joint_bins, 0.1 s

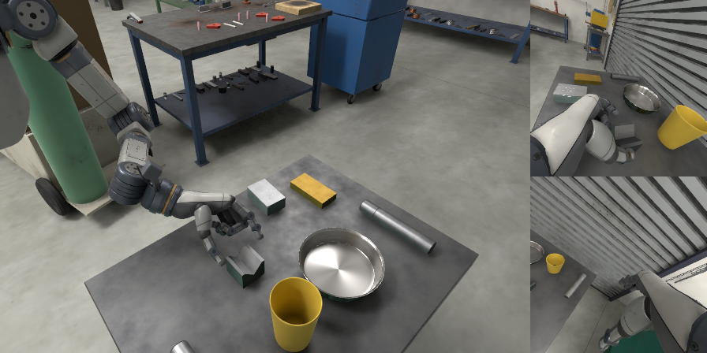R joints 110 8 -74 68 -110 96 -124, 531 18 386, 0 0 -100, 100 0 0, 96, tips 15 -12 123, 21 106 124, 4 106 125, -13 107 122, -28 104 102. L joints 12 24 -23 99 -32 -76 137, 533 290 53, 81 0 -59, 0 -100 -1, 47, tips 15 -5 125, 15 -89 126, 6 -43 74, -10 -41 66, -21 -39 60. Torso joints 649. Camera 854 76 529, -58 50 -64, 66 75 -1

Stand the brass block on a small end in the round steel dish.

128 128 128 128 128 128 128 255 128 128 128 128 128 128 128 128 128 128 128 128 128 128 128 132 136 137 133 145 120 112 123 128 128 128 128 128 128 128 128 128 128 128 128 128 128 128 128
